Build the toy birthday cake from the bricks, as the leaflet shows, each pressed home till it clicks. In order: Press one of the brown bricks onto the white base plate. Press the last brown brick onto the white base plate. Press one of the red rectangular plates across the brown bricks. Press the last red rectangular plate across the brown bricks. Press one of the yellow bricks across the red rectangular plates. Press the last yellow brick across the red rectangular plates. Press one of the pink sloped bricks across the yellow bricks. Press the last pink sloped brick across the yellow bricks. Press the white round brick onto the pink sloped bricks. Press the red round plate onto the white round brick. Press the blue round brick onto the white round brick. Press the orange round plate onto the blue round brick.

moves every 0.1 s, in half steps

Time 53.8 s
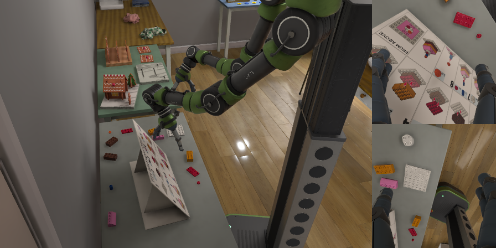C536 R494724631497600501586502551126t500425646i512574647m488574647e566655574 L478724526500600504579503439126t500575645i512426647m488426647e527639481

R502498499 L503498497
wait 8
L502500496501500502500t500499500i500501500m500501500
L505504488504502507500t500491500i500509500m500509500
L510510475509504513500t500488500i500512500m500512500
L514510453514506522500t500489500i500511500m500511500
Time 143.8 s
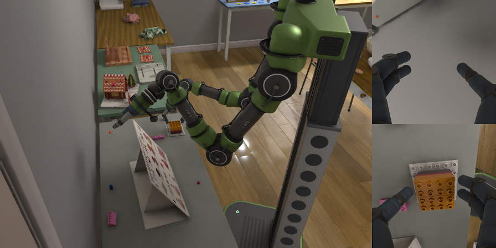C536 R482758614501600500598500519069t500458645i512544646m488544646e580705586 L437671493432570520467496406070t500544644i512457646m488457645e533699483

R508482506503498500500t500497501 L488532486524480495500
R512482511507494502500m500499500 L484542485530476492500
R519484515508492503500 L481548482533472492500
R526486520510488505500t500499500 L482548479536470492500
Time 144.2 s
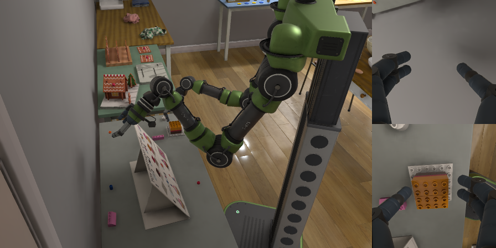C536 R485755616499600503598500522070t500456645i512544646m488544646e582705586 L434678490432569523482514403070t500544644i512457646m488457645e533699481

R530488525514486507500 L483546480536470492500
R535490528517484507500 L483546480536470492500
R539494532519482507500 L483544480536470492500
R542496535519482507500 L482546479536470492500
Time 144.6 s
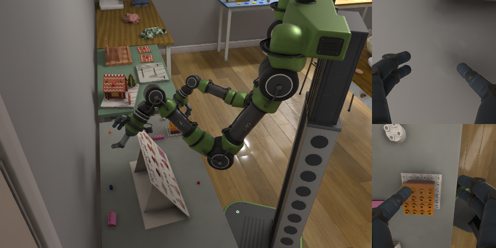C536 R490754622494599513595501532071t500456645i512544646m488544646e588707584 L430686487430567526501536407070t500544644i512457646m488457645e533700478

R546498537521480506500 L483542480534470494500
R547500539521480506500 L483542480534470494500
R547502539522478504500 L484540482536470495500
R547504539522478504500 L485538483536470495500
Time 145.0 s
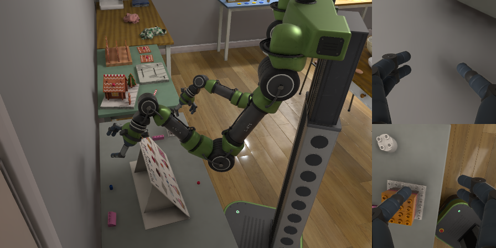C536 R498754629488596525590500544071t500456645i512544646m488544646e595708581 L427694484428564527518555419070t500544644i512457646m488457645e533700476

R546506534521480503500 L487534485536470495500
R542506533521482503500 L487532485534470494500
R539508529520484501500 L488530486536470495500
R537510526518484500500 L489528488536470495500
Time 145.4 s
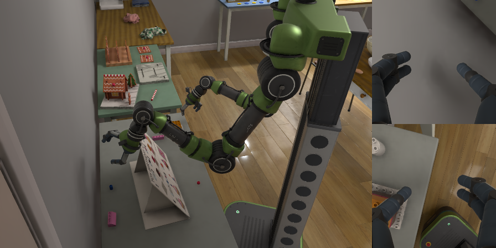C536 R504755634484593534585496552071t500456645i512544646m488544646e601708578 L424699482425561527532568434070t500544644i512457646m488457645e533700474

R534510523516486500500 L492526491536468495500
R531512520513486499500 L492522491536468495500
R529512517513488499500 L493518492536468495500
R527514516511488498500 L496516493534470497500
